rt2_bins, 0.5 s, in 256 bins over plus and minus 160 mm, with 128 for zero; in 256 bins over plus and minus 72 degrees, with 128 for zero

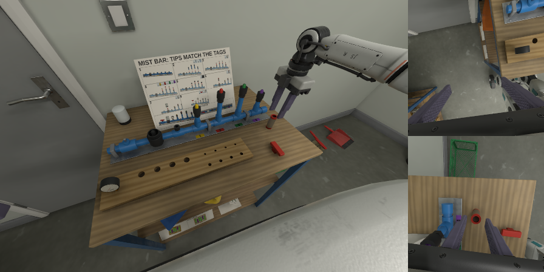R 488 -468 96, 0 0 -100, -100 7 0, 46. L 320 385 190, 0 0 -100, 0 -100 0, 128. Base. Head -18 49. Camera 144 -25 467, 63 -21 -75, -31 -95 0

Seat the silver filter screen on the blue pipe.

0 128 128 116 128 127 128 163 128 128 128 128 128 128 0 128 128 128 128 128
